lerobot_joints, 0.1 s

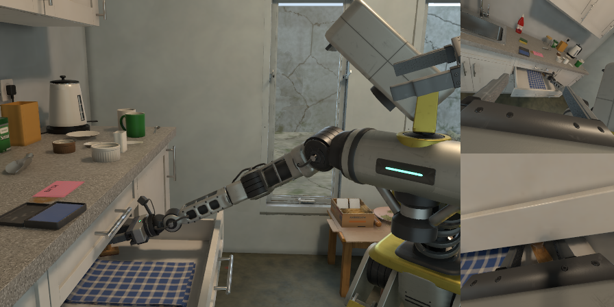R joints -16 58 10 50 -108 -9 -4, 348 -806 60, 70 -66 -28, -68 -73 4, 54. L joints 92 43 -23 124 -73 76 40, 297 66 585, 34 -88 -32, -87 -42 24, 110. Torso joints 261. Camera 896 352 613, -66 -72 -22, -74 67 1
{"right_j1.pos": -15.6, "right_j2.pos": 58.4, "right_j3.pos": 10.1, "right_j4.pos": 49.6, "right_j5.pos": -108.4, "right_j6.pos": -8.5, "right_j7.pos": -3.5, "right_grip.pos": 49, "left_j1.pos": 91.7, "left_j2.pos": 43.3, "left_j3.pos": -23.1, "left_j4.pos": 124.2, "left_j5.pos": -73.3, "left_j6.pos": 76.3, "left_j7.pos": 40.1, "left_grip.pos": 100, "t1.pos": 261.5}

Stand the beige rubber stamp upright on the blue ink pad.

{"right_j1.pos": -8.6, "right_j2.pos": 60.1, "right_j3.pos": -1.0, "right_j4.pos": 42.7, "right_j5.pos": -110.5, "right_j6.pos": -15.0, "right_j7.pos": 5.2, "right_grip.pos": 49, "left_j1.pos": 91.7, "left_j2.pos": 43.3, "left_j3.pos": -23.1, "left_j4.pos": 124.2, "left_j5.pos": -73.2, "left_j6.pos": 76.3, "left_j7.pos": 40.1, "left_grip.pos": 100, "t1.pos": 261.4}
